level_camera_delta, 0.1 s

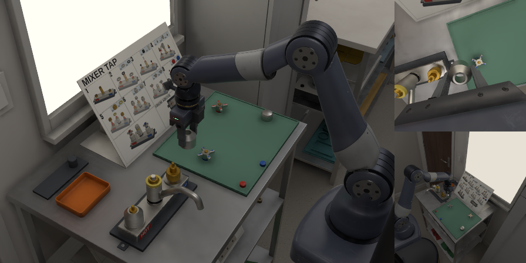R -19 935 1059, 0 100 1, 53 -1 85, 49. Base. Camera 1917, 1 65 76, 100 -1 0

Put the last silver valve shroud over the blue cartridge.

R478487453499500500487 B500500500
